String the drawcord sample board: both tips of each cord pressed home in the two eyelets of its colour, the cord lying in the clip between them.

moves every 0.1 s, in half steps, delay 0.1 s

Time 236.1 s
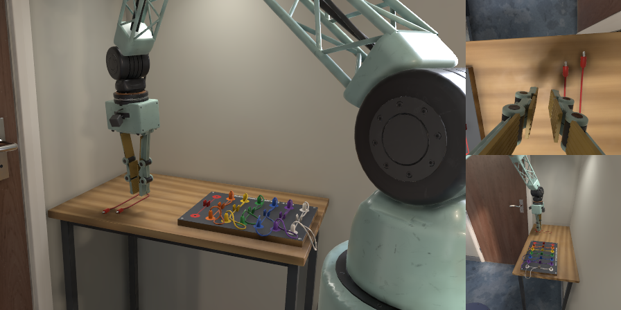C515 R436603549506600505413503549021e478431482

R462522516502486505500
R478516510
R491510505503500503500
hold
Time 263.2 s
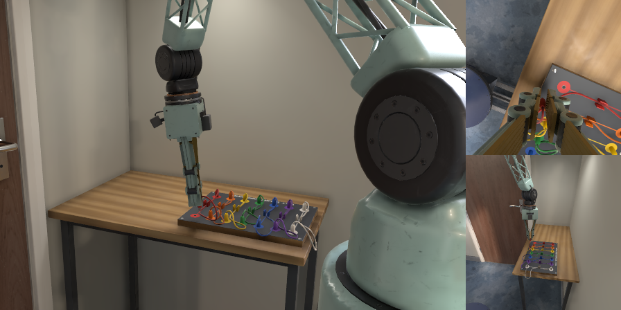C515 R477600525513599497505502600009e496413477

R503502541
R504502521
hold
hold
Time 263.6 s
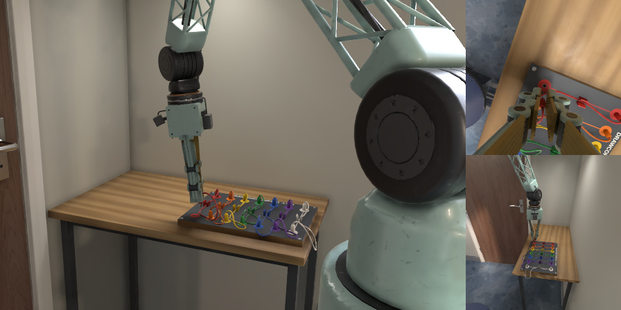C515 R477601533513599498506501600009e497416481

R500500500502500501500
hold
R500500500
R489510500
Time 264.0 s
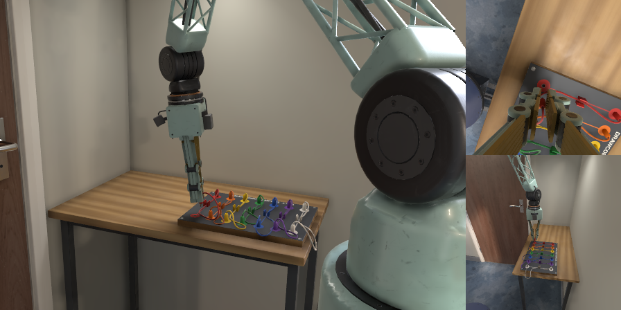C515 R477601533512599500506500600009e497416480

R474522499502500501500
R473530501
R485524500
R497516501
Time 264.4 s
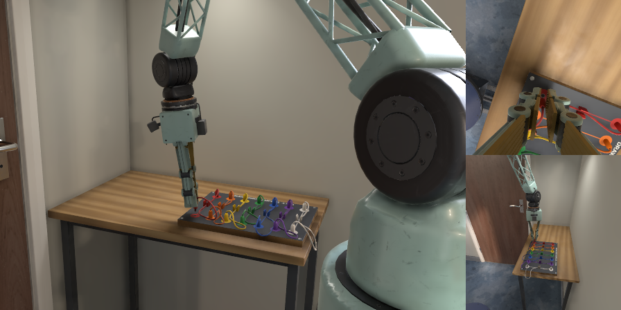C515 R473605533513599500506499600009e494419481

R500510500
R503506499
R503506499
R502506501
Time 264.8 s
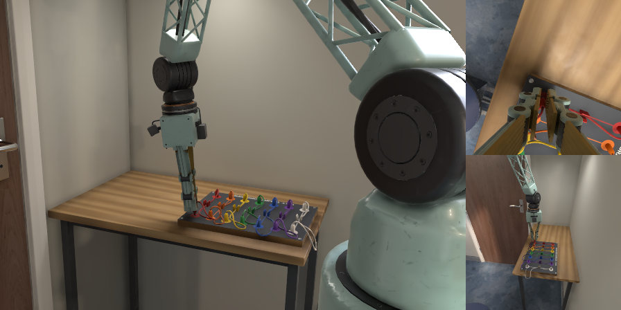C515 R473607533512599500506499600009e493420483

R500508500
R498514499
R498518499
R500518500
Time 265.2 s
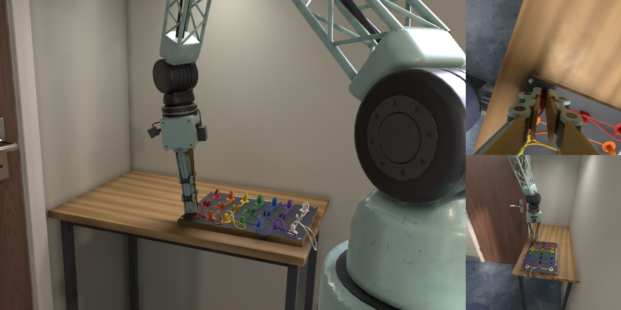C515 R473608533512599500506499600009e493421483

R500518500
R500514500501500503500
hold
hold
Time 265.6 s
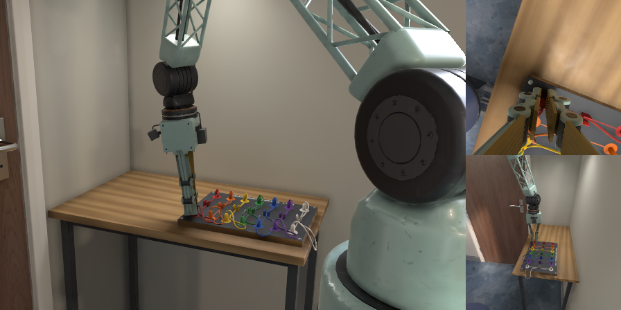C515 R473610533512599501506499600009e493422484

R500506500
R500504500500500500510
hold
hold
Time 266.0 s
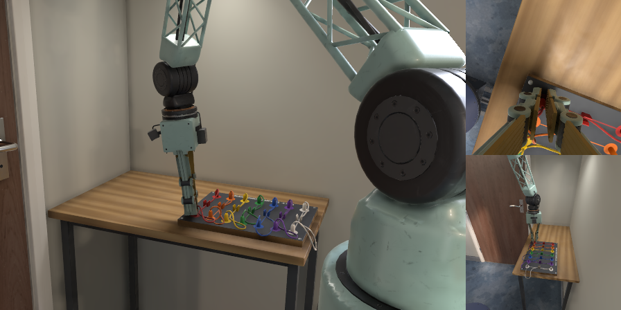C515 R473610533512599501506498600010e493422484

R500502500
R498498499
R496492500
R493482501500498500500
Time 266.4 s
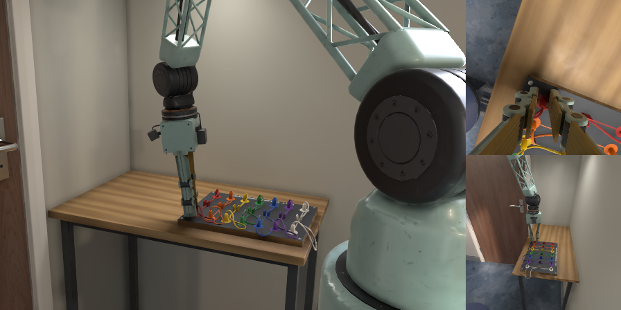C515 R473610533512599501506498600020e493422484

R497464503499490502500
R506446505499480502500
R532430508498464504500
R553422509498450505540
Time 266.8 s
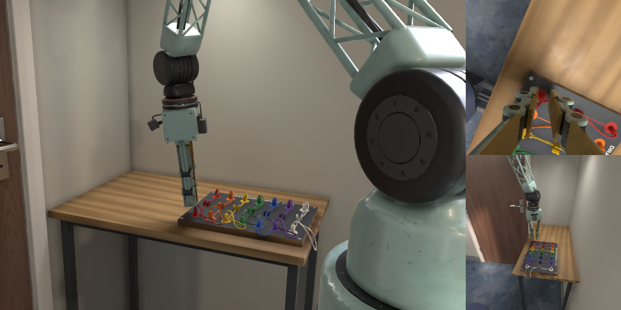C515 R473603534511599502499498600020e495418481

R568420509496442505540
R570422510496440505540
R568426509497440503540
R570424510495440502540
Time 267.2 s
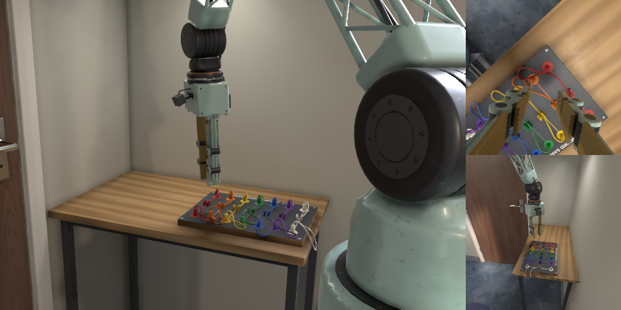C515 R487585536505600504456498590053e509404474

R568424509495440502540
R568426511493442501540
R567426508494442499540
R564428509494442499540
